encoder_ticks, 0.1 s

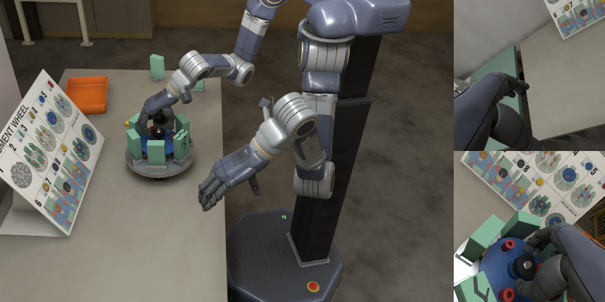R joints 0 19 -43 101 -14 -90 48, 456 -20 129, -1 2 -100, 99 -12 -1, 44, tips 15 17 124, 24 76 125, 6 76 125, -10 40 66, -22 39 59. L joints 75 32 -21 120 46 -115 -22, 341 420 274, 0 0 -100, -100 0 0, 96, tips 15 12 123, 21 -106 124, 4 -106 125, -13 -107 122, -28 -104 102. Torso joints 662. Base. Camera 527 1099 987, -19 -74 -64, -98 22 4
2047,2268,1562,3197,1889,1019,2591,44,15,17,124,24,76,125,6,76,125,-10,40,66,-22,39,59,2900,2410,1813,3409,2570,734,1800,96,15,12,123,21,-106,124,4,-106,125,-13,-107,122,-28,-104,102,662,0,0,2048

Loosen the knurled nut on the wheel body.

1915,2348,1603,3098,1813,846,2891,44,15,17,124,24,77,125,6,76,125,-10,40,66,-21,39,59,2900,2410,1814,3409,2570,734,1800,96,15,12,123,21,-106,124,4,-106,125,-13,-107,122,-28,-104,102,662,0,0,2048
